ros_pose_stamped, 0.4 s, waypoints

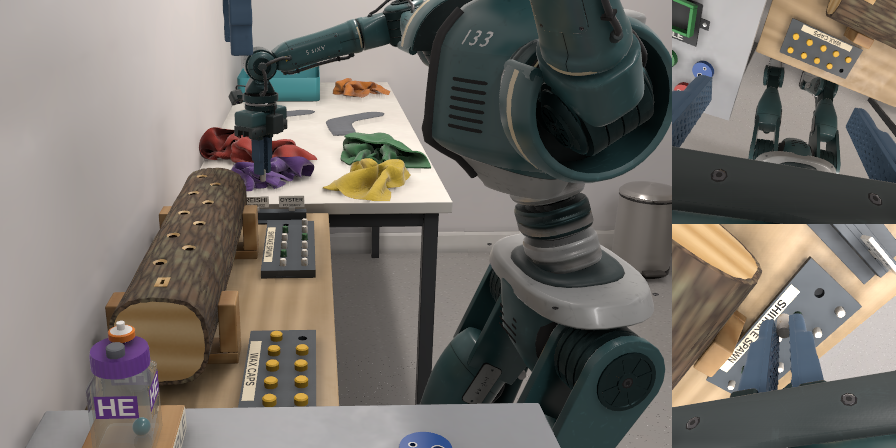R 336 -548 148, 1 0 -100, -71 -71 -1, 11. L 416 152 484, 0 0 -100, 0 -100 0, 110. Base. Camera 465 975 571, -17 -93 -34, -98 18 0
right_pose: {position: {x: 0.3359, y: -0.5482, z: 0.1480}, orientation: {x: -0.924, y: 0.383, z: -0.005, w: 0.001}}
right_gripper: {position: 0.0105}
left_pose: {position: {x: 0.4164, y: 0.1519, z: 0.4839}, orientation: {x: 1.000, y: 0.000, z: 0.000, w: 0.000}}
left_gripper: {position: 0.1100}
base: {forward: 0.0000, left: 0.0000, turn_left: 0.000}

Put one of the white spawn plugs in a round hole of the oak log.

right_pose: {position: {x: 0.4172, y: -0.5233, z: 0.2009}, orientation: {x: -0.923, y: 0.384, z: -0.009, w: 0.000}}
right_gripper: {position: 0.0056}
left_pose: {position: {x: 0.4165, y: 0.1520, z: 0.4836}, orientation: {x: 1.000, y: 0.000, z: 0.000, w: 0.000}}
base: {forward: -0.0006, left: -0.0002, turn_left: 0.000}
